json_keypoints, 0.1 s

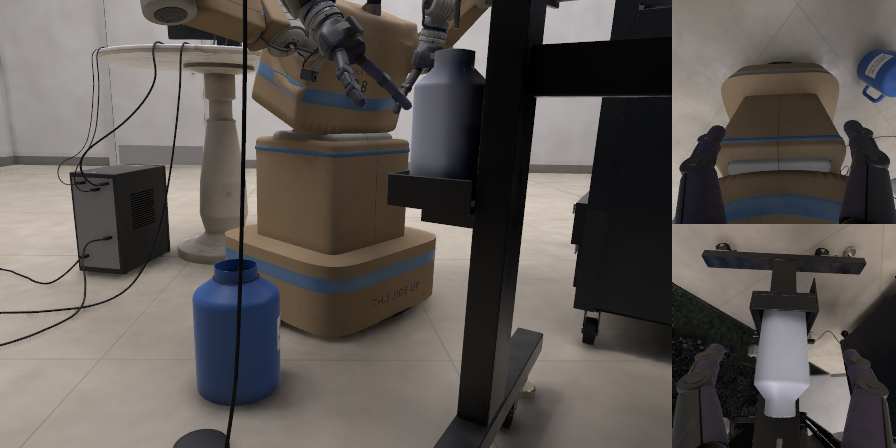R 506 -420 571, 67 11 -74, -17 99 0, 126, tips 0 -74 146, 0 74 147. L 295 -20 567, -22 0 -97, 0 -100 0, 126, tips 0 75 146, 0 -74 147. Camera 968 -1011 547, -67 71 -22, 73 69 2
{"right": {"points": [425.8, -433.1, 659.2, 518.3, -491.7, 571.2, 493.8, -347.7, 570.8], "thumb": [0.0, -74.3, 145.9], "index": [0.0, 74.0, 146.6]}, "left": {"points": [321.4, -20.4, 684.2, 294.6, -93.1, 567.0, 294.7, 53.0, 567.4], "thumb": [0.0, 74.6, 146.0], "index": [0.0, -74.0, 146.6]}}

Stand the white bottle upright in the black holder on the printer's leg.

{"right": {"points": [423.1, -433.6, 660.5, 515.0, -492.2, 571.9, 490.5, -348.2, 571.6], "thumb": [0.0, -74.2, 146.0], "index": [0.0, 73.6, 146.7]}, "left": {"points": [321.6, -20.4, 684.0, 294.8, -93.1, 566.8, 294.9, 53.0, 567.2]}}
